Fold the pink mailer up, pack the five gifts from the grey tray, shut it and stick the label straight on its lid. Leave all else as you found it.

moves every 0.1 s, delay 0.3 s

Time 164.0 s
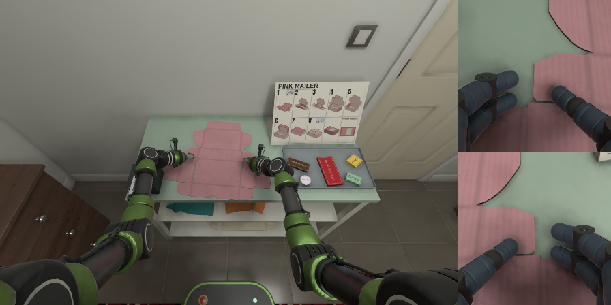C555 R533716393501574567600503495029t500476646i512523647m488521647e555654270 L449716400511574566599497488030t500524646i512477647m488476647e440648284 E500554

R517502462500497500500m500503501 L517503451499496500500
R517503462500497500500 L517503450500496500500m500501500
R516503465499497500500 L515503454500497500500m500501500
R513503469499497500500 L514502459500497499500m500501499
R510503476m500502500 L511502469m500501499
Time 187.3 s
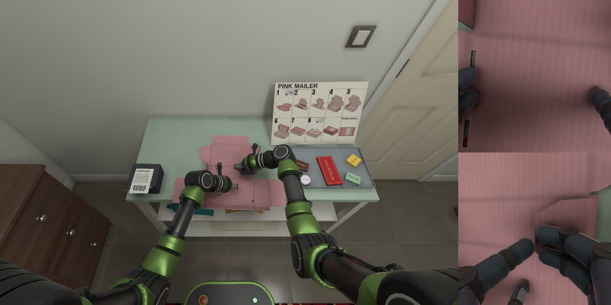C554 R517709376466591523594533505000t500495641i512508644m488508644e556652278 L493717360497592538600504498104t500561646i512440646m488439646e451657256 E500554

R548492459t500491505i500505503m500505503
R549498457t500488507i500507504m500507504
R548501456
R541504453
R529508447t500498501
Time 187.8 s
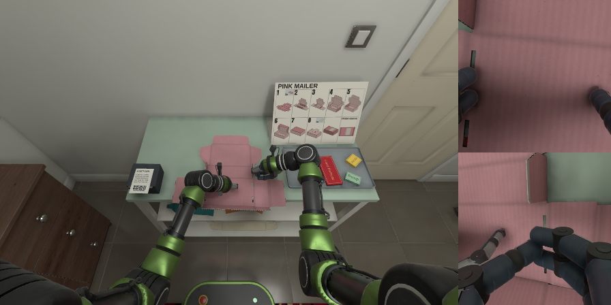C554 R534699362466592518594534503000t500497641i512506644m488505644e560655268 L493717360497592538600504498104t500561646i512440646m488439646e451657256 E500554

R517512442
R507515438 Lm500508503
R495520444 Lt500505499
R480528454
R474529478 Lm500508502
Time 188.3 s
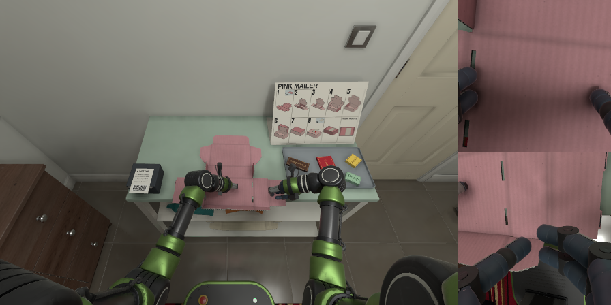C554 R548701341466592518594534503005t500488646i512511647m488511646e559658251 L493717360497592538600504498104t500561646i512440646m488439646e451657257 E500554

R480523508 Lt500504499
R490514534
R496508550
R490511553
R480513545i500505506
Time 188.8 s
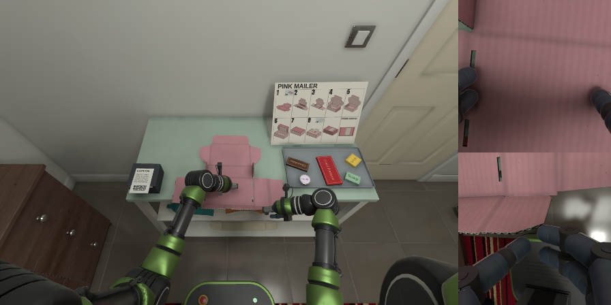C554 R542709330467593518594533503005t500488646i512510644m488511646e555658236 L493717361497592539600504498105t500562645i512440646m488439647e451657258 E500554

R469511530i500507507 Lm500511501
R462503519i500503503
R456500507t500499500i500499500
R450500499t500498500 Lm500510502
R452501491 Lt500502500
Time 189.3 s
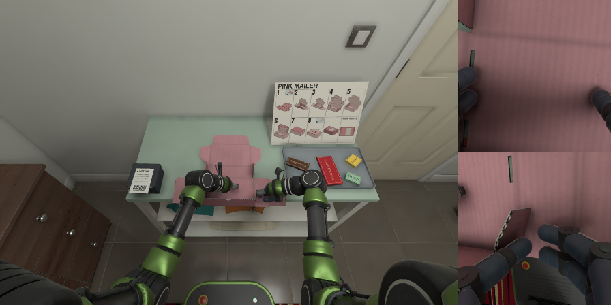C554 R536712347466593517594534503005t500489645i512512648m488511646e559658252 L493717360497592538600504498106t500563645i512440646m488439646e451657257 E500554

R461501484 Lt500501501
R474501482i500500499 Lm500511503
R487501487 Lt500500501
hold
hold
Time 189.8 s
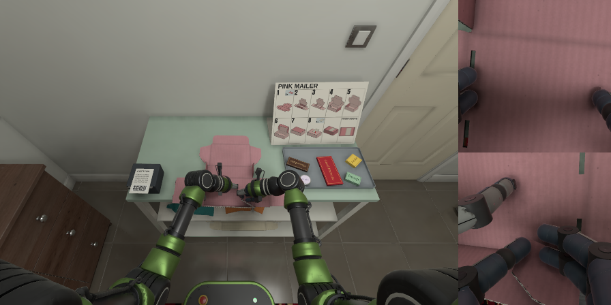C554 R518711345467593517594533503006t500488645i512511647m488511647e557658250 L493717360497592538600504498106t500563645i512440646m488439646e451657257 E500554

hold
Lm500512503
Lt500500501
hold
Lt500499500
Li500501500m500507502
Lt500495501i500504501m500506501
Lt500490501i500507501m500509501
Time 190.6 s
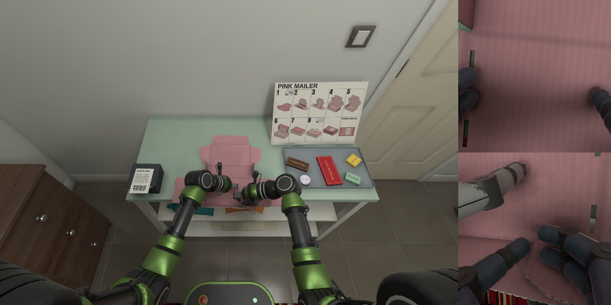C554 R515712343466593517594534503007t500487645i512511646m488511647e557658247 L493717360497592538600504498105t500562646i512440646m488439647e451657257 E500554

Lm500509501
Lt500493501i500502500m500508501
R501501501 Lt500496501i500498500m500507502
R504498507 Lt500498501i500496500m500506502
R507493513 Lt500499501
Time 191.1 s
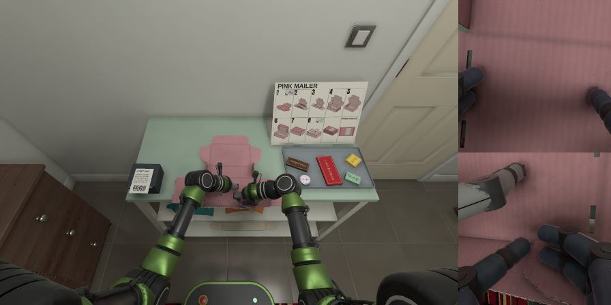C554 R515712343466593517594534503006t500487645i512511646m488511646e557658247 L494717360498592538600503498102t500560645i512446647m488436646e451657257 E500554

R510482514
R510473512 Lt500499501i500498500m500505502
R511467508 Li500498499m500504501
R513466504501500500500t500496500i500505500m500505500
R524471494504498503500t500487500i500513500m500513500 L497514494t500499500
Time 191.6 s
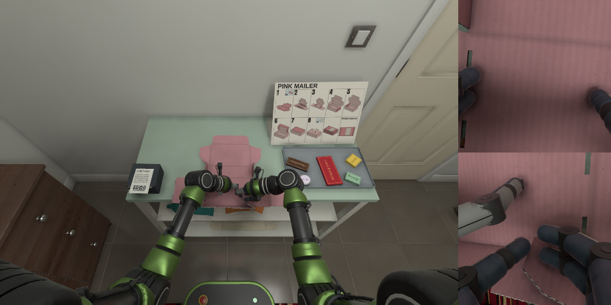C554 R518708346466592517594534503006t500487645i512511646m488511647e557658250 L494717360498592538600503498104t500561645i512443647m488437646e451657257 E500554

R538479484508497506500t500482500i500519500m500519500 L497514490499499502500
R550488476510496508500t500485500 L496514486499498502500
R555494475510496507500 L495514482t500499501
R556504479508497505500 L495514479498498501500
R555514485 L495514481498498501500
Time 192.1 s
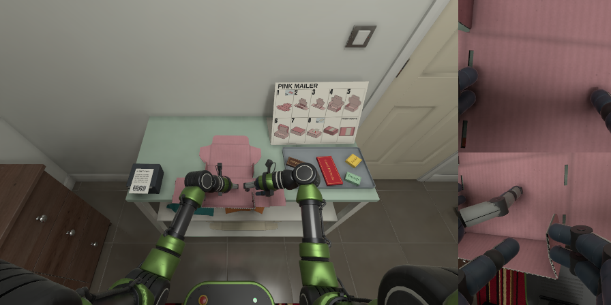C555 R528695344462590522593537507033t500474645i512524646m488524647e558658248 L493717359497592539600504498105t500562645i512441647m488438645e451657256 E500554

R554524490
R552530493 L497512490
R545540495 L497504493
R535545497 L498496493
R521536498 L502494495
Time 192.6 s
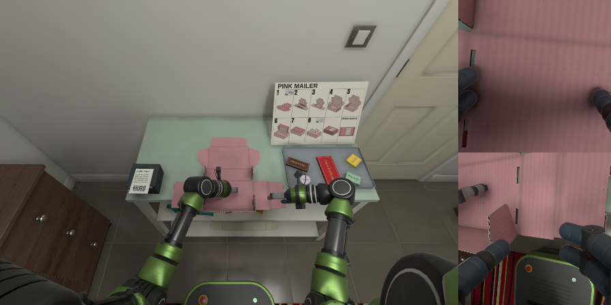C555 R550698338456585529590542513045t500468645i512531646m488530647e557658243 L492717355496592539600504501106t500563645i512441647m488439645e449658251 E500554

R510520498 L506495498
L507506499i500499500m500500501
L504517499m500499500
L501518499
L499515498t500501500
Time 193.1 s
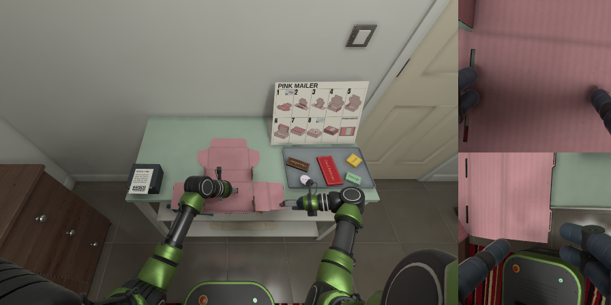C555 R562712336456585528590542513045t500468645i512531646m488531647e560658248 L493716353495593537600504501103t500561646i512441647m488441646e449658250 E500554

hold
Lt500502500m500502501
Lt500503500
hold
hold
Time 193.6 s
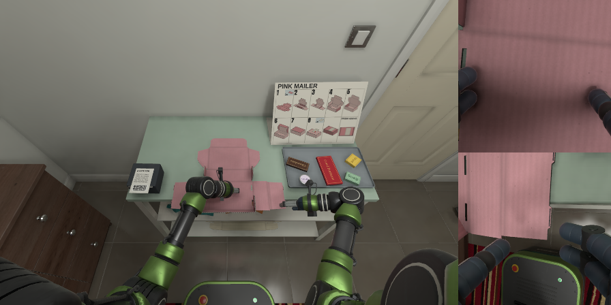C554 R562712337456585528590542513045t500468645i512531646m488531647e560658249 L494717355497592539600503501103t500559645i512440647m488439646e450658252 E500554

R500501498 Lt500504500m500503502
R500505497
R498523496
R492542496 Lt500505500m500503502
R478541498 Lm500504502
R465524499
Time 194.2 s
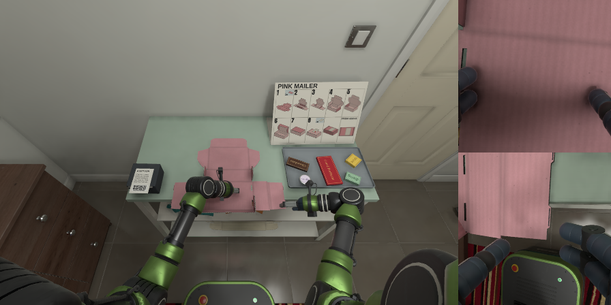C554 R562712336456585528590542513045t500468645i512531646m488531647e560658249 L494717355497592538600503501103t500560646i512440647m488439646e450658252 E500554

R467493500 Lt500505499
R476474499 Lt500506499
R485460499
R487455499t500489503
R483458500t500496501 Lt500506499m500505501
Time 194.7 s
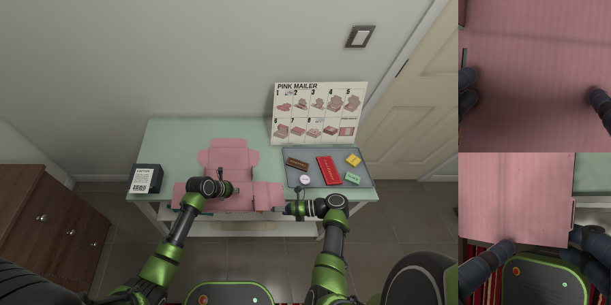C554 R553721336456585528590542513038t500476644i512531646m488531647e559658248 L494717355496592538600504501103t500560646i512440647m488439647e450658252 E500554

R478462502i500499500 Lt500506499
R474464504i500498500 Lt500506499
R471466505
R469470507i500497500
R467476510
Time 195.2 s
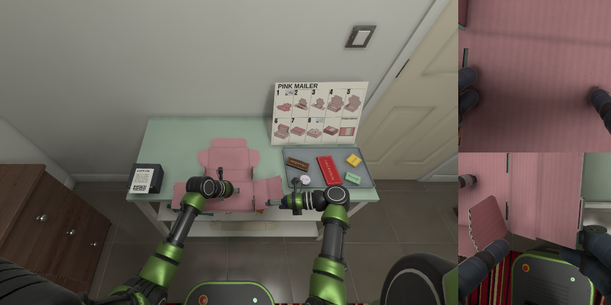C554 R546704336457586528590541513047t500468646i512532647m488531647e556658242 L494717355496592538600504501104t500561645i512440647m488440646e450658252 E500554

R465481512i500496500
R464486513 Lm500504502
R464491511
R465495509
R467500506
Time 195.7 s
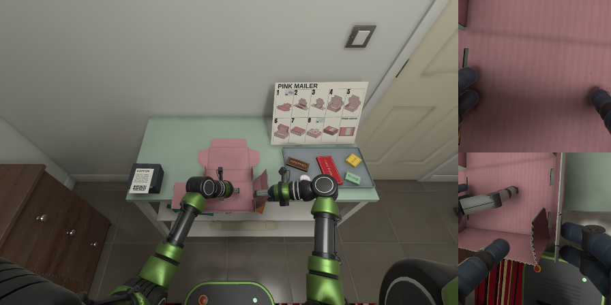C554 R533692339457586528590541513046t500468646i512531647m488531647e557658241 L494717355496592538600504501104t500561645i512440647m488440646e450658252 E500554

R471503504
R480505502
R491503501500500500500t500505500i500494500
R506498504496501495500
R518493508493502490500t500506500i500498500
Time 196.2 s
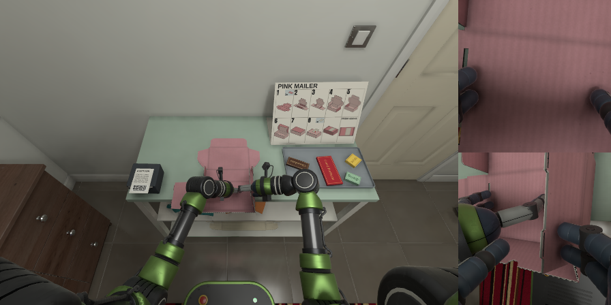C554 R519690342457586528590541513045t500468646i512529647m488531647e557658243 L494717355496592538600504501104t500561645i512440647m488440647e450658252 E500554

R526489512490503486500t500506500i500500499
R528487515489504485500t500501500i500498500
R524487524489504486500t500505498i500494498m500495499
R518487535491503489500t500504498i500493499
R510489546t500506498i500492498m500494499
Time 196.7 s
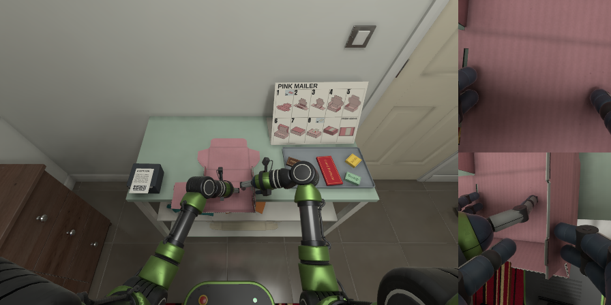C554 R524688344467592522594532508037t500475646i512526647m488531647e557658247 L494717355496592538600504501104t500561645i512440647m488440647e450658252 E500554

R503491549t500504499i500495499
R499494537t500504499i500496499m500496499
R499497520500500499500t500505499i500496499m500495499
Rt500505499i500496499m500495499
R500501501t500495503i500504502m500498502
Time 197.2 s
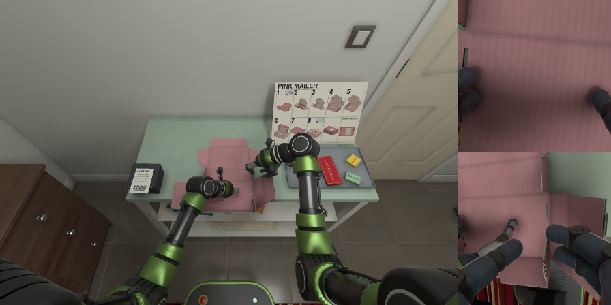C554 R530683360478597513598521503024t500481644i512518645m488525646e558655267 L494717355496592538600504501104t500561645i512440647m488440647e450658252 E500554

Rt500494503m500499502 Lm500505501
Rt500494502
R499508507497500497500 Lt500504500
R498519519492500493500 Lm500505502
R496530531486500488500
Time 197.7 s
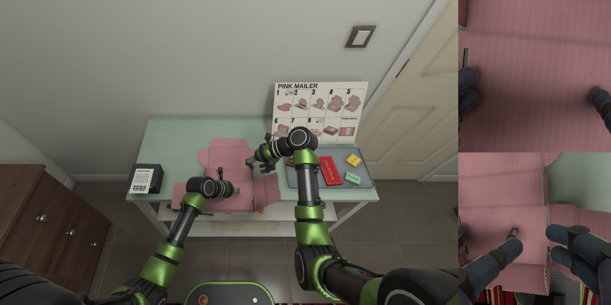C554 R529683363479597514598521503024t500480645i512519646m488521647e558654272 L494717355496592538600504501104t500562645i512440647m488440646e450658252 E500554

R496536538483501486500
R496538535484501486500
R497541526488500489500 Lt500504499
R498543516493500493500
R499545507
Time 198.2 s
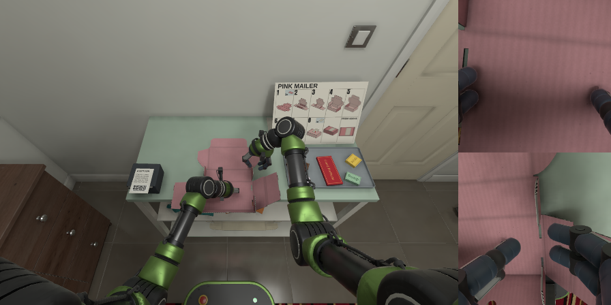C554 R528692372492600498600508500025t500478645i512520647m488521647e556649284 L494717355496592538600504501104t500561646i512440647m488440646e450658252 E500554

R500537502
R500524500
hold
Lt500503500
hold
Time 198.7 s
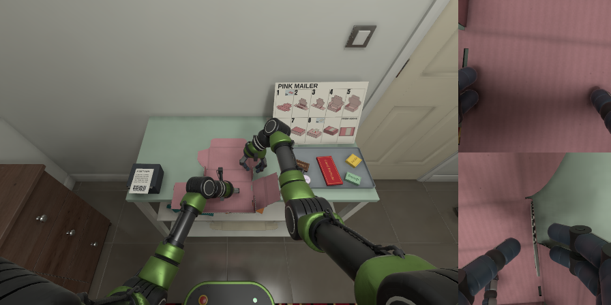C554 R528709377500599489600500499025t500478645i512520647m488521647e553641298 L494717354496592538600504501104t500562645i512440647m488440646e450658251 E500554

Rt500504500i500496500m500495500
Rt500505500i500495500
Ri500495500m500494500
Rt500505500i500495500m500494500
Rt500505500i500495500m500494500
Rt500505500i500495500m500494500
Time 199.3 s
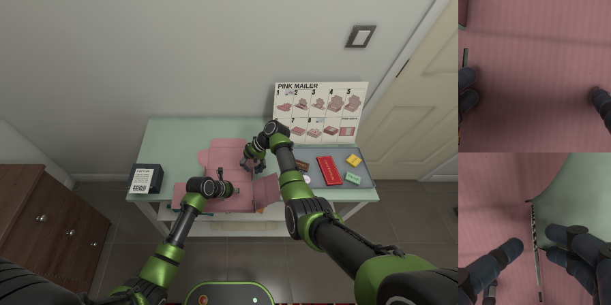C554 R528710378500599490600500499018t500482645i512517647m488517647e553641298 L494717354496592538600504501104t500561646i512440647m488440647e450658251 E500554

Rt500505500i500495500m500494500
Rt500505500i500495500m500494500
Rt500505500i500495500m500494500 Lm500506502
Rt500505500i500494500m500498500
Rt500503499i500498499m500496498
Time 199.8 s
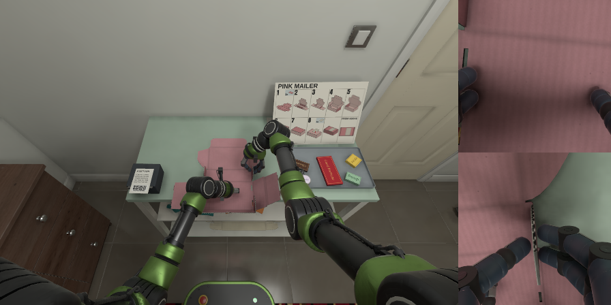C554 R528710378500599490600500499004t500489645i512511647m488509647e553641298 L494717354496592538600504501104t500561646i512440647m488440647e450658251 E500554

Rt500507496i500495497m500493496
Rt500511494i500492496m500489495
Rt500511494i500492496m500490495 Lt500502500
R500501499501500500500i500492496m500489495
R500498495506500500500
R500495489512500500500
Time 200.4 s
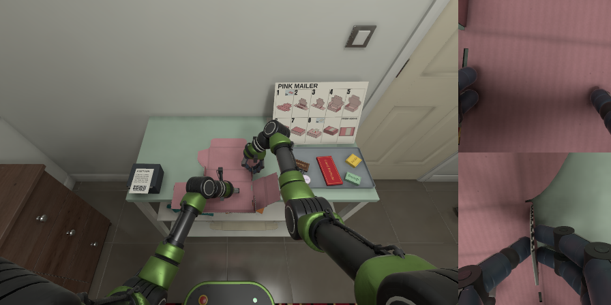C554 R528710378500599490600500499000t500492645i512507646m488507647e553641298 L494717354496592538600504501104t500561646i512440647m488440647e450658251 E500554

R500493484517500500500t500511495 Lt500502499
R500492481519500500500
R500494479519500500500
R499495478519500500500 Lt500502500
R499497478519500500500 Lm500507502
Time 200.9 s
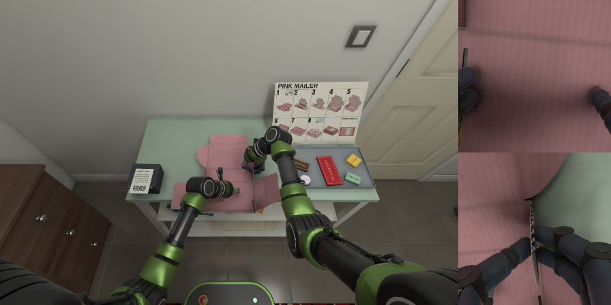C555 R528708375500600504600500499000t500492645i512507646m488507647e553647288 L494717354496592538600504501104t500561645i512440647m488440647e450658251 E500554

R499499478519500500500 Lt500501501
R499501478519500500500
R499503478519500500500
R499506478519500500500 Lt500500501
R499508478519499500500 Lt500499501
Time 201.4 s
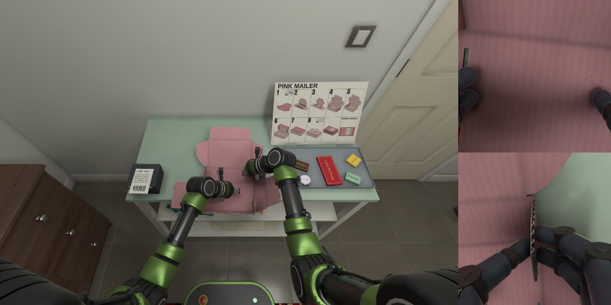C555 R528707367500595531600500499000t500491645i512507646m488507647e555656265 L494717354496592538600504500106t500563645i512440647m488439647e450658251 E500554

R498511478519499500500
R498513479519499500500 Lt500498501
R498515480519500500500
R499516482518500500500
R500515487513500500500 Lt500498501
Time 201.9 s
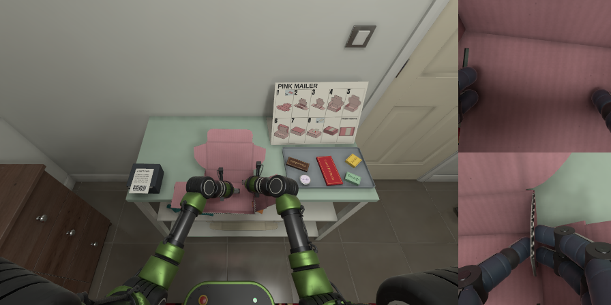C554 R528708360500582557600500500000t500491645i512507646m488506647e557658245 L494717354496592538600504500106t500563645i512440647m488439647e450658252 E500554

R500512492 Lt500497501m500508501
hold
hold
hold
Rt500514493i500491497m500488494 L497493494499499499500t500494501i500504500m500510501
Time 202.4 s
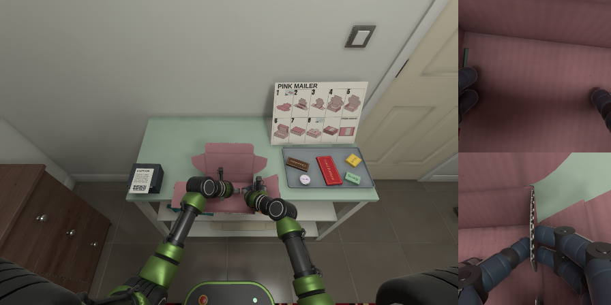C554 R528711356501569573600500499000t500491645i512507645m488506647e559658232 L495717355496592538600504500106t500563645i512440647m488439646e450658252 E500554

Rt500522487i500484493m500481490 L495472490498499495500t500487500i500512500m500515501
Rt500525484i500481491m500478488 L492456485498500488500i500512500
Rt500525485 L490449482498500482500t500489500i500512500m500512500
Ri500480491m500477488 L488460481498500479500t500488500i500512500m500512500
L488471484498498477500t500488500i500512500m500512500
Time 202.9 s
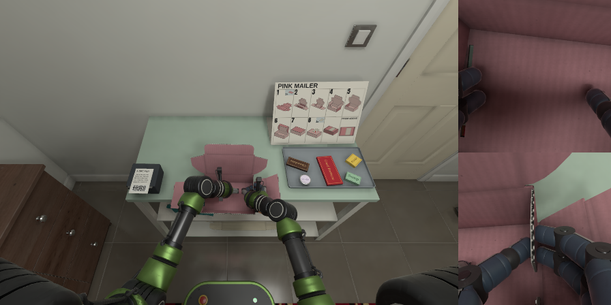C555 R527711355500569573600500499000t500492644i512507645m488506646e559657230 L494713352499593537600501500089t500554646i512447647m488449647e449658250 E500554

L489481487499497476500t500488500i500512500m500512500
L490487489499497476500t500488500i500512500m500512500
L490490490499497476500t500488500i500512500m500512500
L490492491499497476500t500488500i500512500m500512500
L490494491499496476500t500488500i500512500m500511500
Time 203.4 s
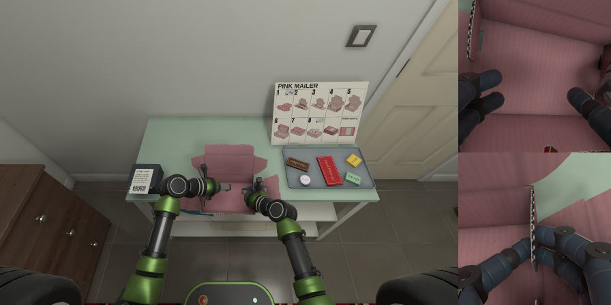C555 R528711355501569573600500499000t500493644i512507646m488506646e560657230 L490698345527590535595470502055t500538646i512464647m488466647e446658240 E500554

L491495491499496476500t500495500i500505500m500506500
L491495491499496476500t500495500i500505500m500504500
L492496491499496476500t500494498i500504499m500505499
L492496492499496476500t500484494i500512496m500512496
L492496492499496476500t500497499i500503499m500503499
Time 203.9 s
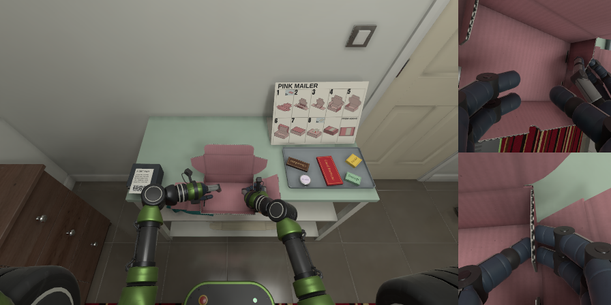C555 R528712355501569573600500499000t500493644i512507646m488506647e560657230 L487694342555576535579439508026t500523646i512479647m488481647e447658235 E500554

L491496491499496476500t500503502i500499501m500497501
L492496491499496476500
L492497491499496477500
L493499492499496478500
L495509495500497484500
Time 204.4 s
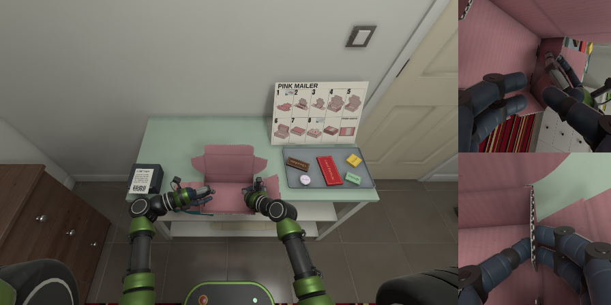C555 R528712355501569573600500499000t500493644i512507646m488506647e560657230 L484691339575553538553416513015t500517645i512484646m488485646e449658232 E500554

L497519501
L500521512
Rt500524486i500481491m500477487 L502517522
L503511530
L504509534
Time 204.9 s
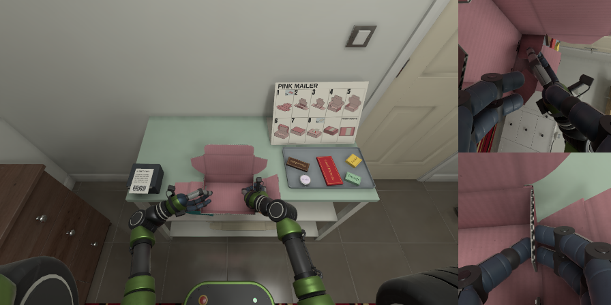C555 R528712355501569573600500499000t500493644i512507646m488506647e560657230 L482693337584534541531406515020t500519646i512482646m488482647e449658233 E500554

L504507532
L504507529
L503507522
L503507516m500499500
L502508509
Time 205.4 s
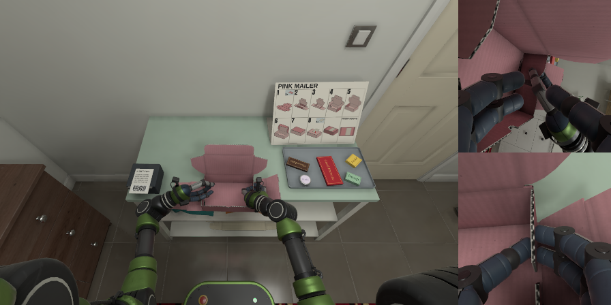C555 R528712355501569573600500499000t500493644i512507646m488506646e560657230 L483698350585534541531406515019t500519646i512482646m488483647e446658246 E500554

L501508504
hold
Lm500498500
L500505500i500495501m500496500
Li500494502
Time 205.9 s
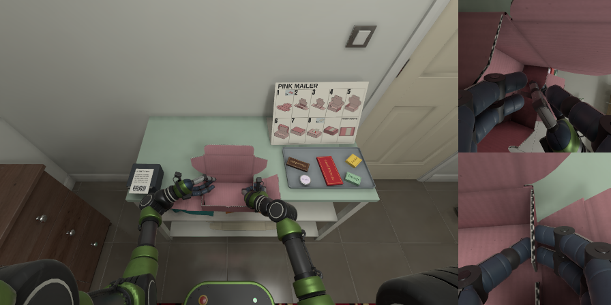C555 R528712355501569573600500499000t500493644i512507646m488506646e560657230 L484700355584534541531406515017t500519646i512485646m488484646e445658254 E500554

Li500493502m500494501
Li500492502
Rt500522488i500483493m500478488 Li500492502m500493502
Rt500510495i500492497m500490495 Li500491502
Rt500499500i500501500m500501500 Li500490502m500493502
Rt500498500i500502500m500502500 Lm500493501
Rt500498500i500503500m500503500 Li500490502
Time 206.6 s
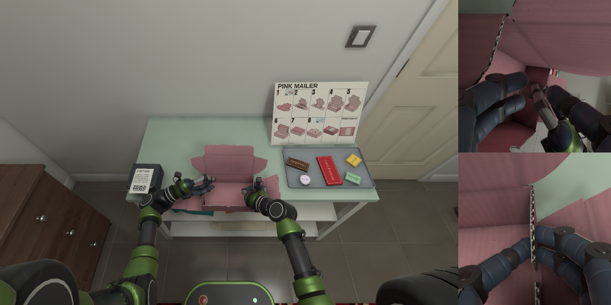C554 R528712355501569573600500499000t500492644i512507646m488506647e559657231 L484700356584535541532406515017t500519646i512485646m488484646e445658254 E500554

Rt500497500i500503500m500504500 Li500490501
Rt500493500i500506500m500508500 Lm500494500
Li500489501
Rt500496501m500505500
Ri500502501 Li500488502
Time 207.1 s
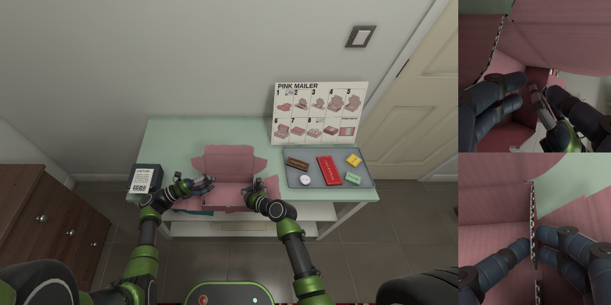C554 R527712355500569572600500500005t500488645i512510646m488510647e559657231 L484700356584536541532407515019t500519646i512484646m488481647e445658254 E500554

hold
R500487493499500500500 Lm500496501
R500469485498500501500t500498500i500502500m500502500 Li500488503
R508456481494498504500t500490500i500510500m500510500
R518455482489496507500t500488500i500512500m500512500 Li500487502m500497500
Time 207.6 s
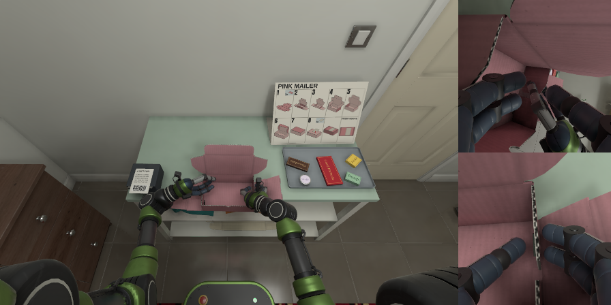C554 R527712355500569572600500500015t500483646i512516647m488516647e559657231 L484700356584536541532407515020t500519646i512484646m488481647e445658254 E500554

R528461488484494510500
R532468492482493511500 Li500489501m500497500
R535473495481493512500
R537476496481494512500
R541483498482496513500 Li500490502m500497501
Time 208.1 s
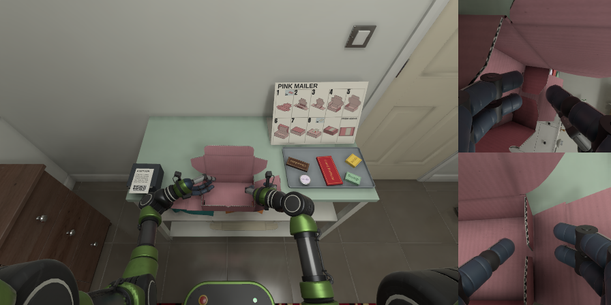C554 R533696349491578562600508504037t500472646i512526647m488527647e558657227 L484700356584536541532407515021t500519646i512481647m488482646e445658254 E500554

R545492499483500515500
R549503501484503517500
R551510502485506518500 Li500491502
R548521503488506518500 Li500491501
R543531502490506517500
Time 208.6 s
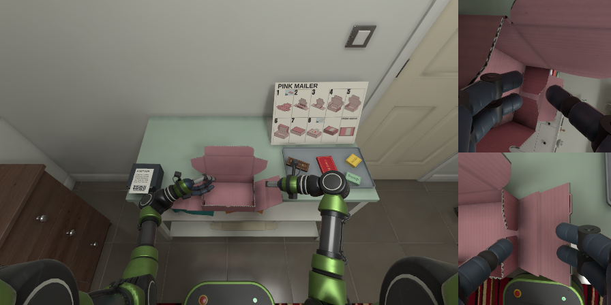C554 R549688347472587540596529505040t500471646i512528647m488528647e557658241 L484700356584536542532407515021t500519646i512481647m488482647e445658254 E500554

R530545501494503516500 Li500492501
R516555500497501514500
R500548500500499510500
R489531499501499506500
R482507500
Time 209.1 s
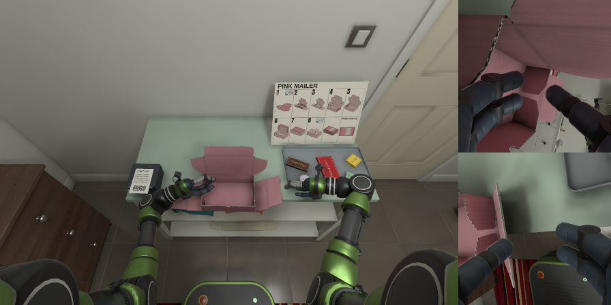C554 R566700347452582530585552493040t500471646i512528647m488528647e563658253 L483700356584536542532407516020t500519646i512482647m488482647e445658254 E500554

R478492499500498501500
R474482500500497499500 Lm500497500
R470479500499496497500 Li500492501
R464476501500495493500
R459475500500495489500
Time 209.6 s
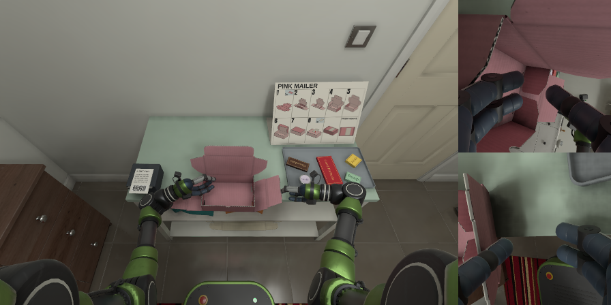C554 R560707347445578529581559494040t500471646i512528647m488528647e564657256 L483700356584536542532407516020t500519646i512482647m488482647e445658254 E500554

R454477499502495487500
R452481499503495486500t500498500i500501500m500501500 Lm500496501
R451489499503494486500t500496500i500503500m500503500
R452497499502494487500t500495500 Lm500495501
R457508500500496490500
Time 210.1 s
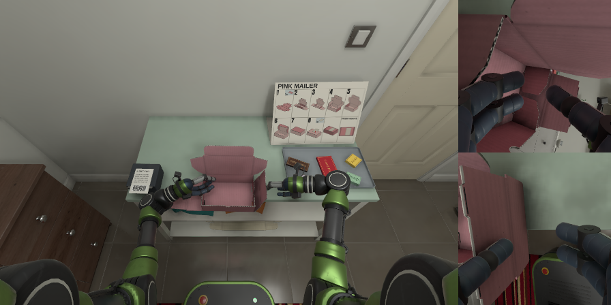C554 R545698347454585526588548500040t500471646i512528647m488528647e560658251 L484700356584536542532407516019t500519646i512482647m488483646e445658254 E500554

R464519500500498492500t500499500i500498500m500498500
R475526500500501491500t500502499i500496499m500497499
R485528500500503487500t500510498i500490498m500491498
R493521500500503488500t500519495i500485496m500485496 L500501499
R497513501500502491500t500520494i500485496m500485496 L500494499t500501500i500490502m500494501
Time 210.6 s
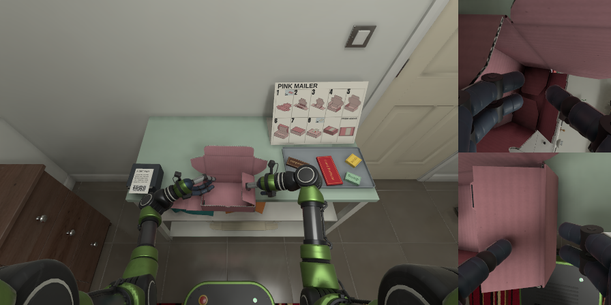C554 R527699347467591525594532506042t500470645i512529647m488530647e557658248 L484700356584536542532407515020t500519646i512482647m488482647e445658254 E500554

R499508500500502493500t500512497i500491498m500491498 L493485496500502501500t500510500i500481501m500485500
R499508500500503490500 L482476491501504505500t500512500i500479499m500482499
R500509499500504485500t500507499i500491499m500492499 L473477484501507511500i500493499m500491499
R500511500500505483500t500503500i500495500m500496500 L469485479502510516500i500502499m500499500
R499513500499505482500t500499502i500499501m500500501 L469494477502511519500i500507500m500503500
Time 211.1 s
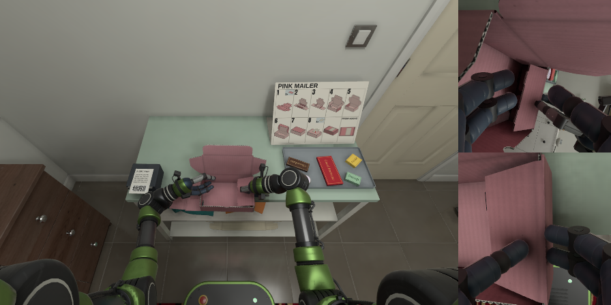C555 R525705347482595526598518503014t500486641i512517644m488517644e557658246 L483697355584536541533407515035t500524646i512470648m488473647e445658252 E500554

R499516501499505482500t500497502i500501501 L470499477501511520500t500501500
R500519500499504484500t500495503i500502501m500503502 L471502477501511520500
R501521500500503488500t500496502i500502500m500502501 L472503478502511520500
R503518499t500502499i500498499m500498499 L473506479503511521500
R505512499500500500500t500505498 L475510481503510521500
